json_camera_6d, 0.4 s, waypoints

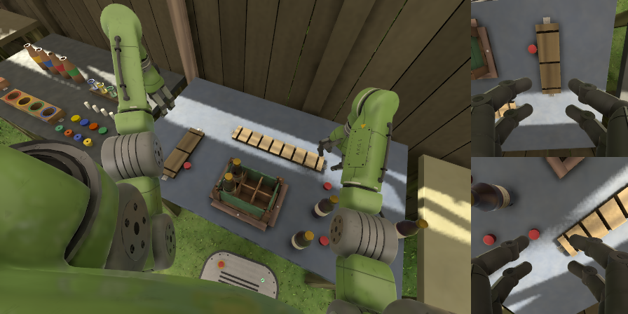R 337 6 704, 0 51 86, -45 -77 46, 46, tips 19 -31 146, 18 31 147, -18 31 147, -18 -31 147. L -257 -169 679, 1 52 86, -86 -44 27, 42, tips 19 29 147, 18 -29 147, -18 -29 147, -18 29 146. Base. Camera 806, 0 -52 -86
{"right": {"position": [0.337, 0.006, 0.704], "rotation": [-0.895, 0.382, -0.229, -0.446, -0.768, 0.459], "gripper": 0.046, "thumb": [0.019, -0.031, 0.146], "index": [0.018, 0.031, 0.147], "middle": [-0.018, 0.031, 0.147], "ring": [-0.018, -0.031, 0.147]}, "left": {"position": [-0.257, -0.169, 0.679], "rotation": [-0.515, 0.737, -0.438, -0.857, -0.438, 0.271], "gripper": 0.042, "thumb": [0.019, 0.029, 0.147], "index": [0.018, -0.029, 0.147], "middle": [-0.018, -0.029, 0.147], "ring": [-0.018, 0.029, 0.146]}, "base": [0.000, 0.000, 0.000]}

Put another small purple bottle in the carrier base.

{"right": {"position": [0.335, 0.008, 0.699], "rotation": [-0.895, 0.385, -0.226, -0.446, -0.770, 0.456], "gripper": 0.046, "thumb": [0.019, -0.031, 0.146], "index": [0.018, 0.031, 0.147], "middle": [-0.018, 0.031, 0.147], "ring": [-0.018, -0.031, 0.147]}, "left": {"position": [-0.260, -0.166, 0.674], "rotation": [-0.515, 0.739, -0.434, -0.857, -0.438, 0.271], "gripper": 0.042, "thumb": [0.019, 0.029, 0.147], "index": [0.018, -0.029, 0.147], "middle": [-0.018, -0.029, 0.146], "ring": [-0.018, 0.029, 0.146]}, "base": [-0.088, 0.025, -0.106]}
